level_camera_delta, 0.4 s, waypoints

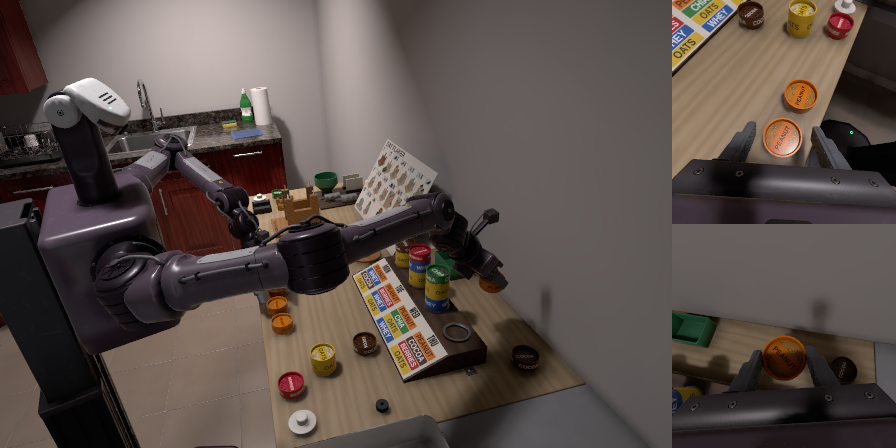R 314 572 816, 57 76 31, 47 0 -88, 55. L -214 677 945, 38 76 -52, -81 0 -59, 71. Base. Camera 735, -3 45 89, 100 7 0

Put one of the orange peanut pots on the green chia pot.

R433449525500500500495 L500500500 B500500500
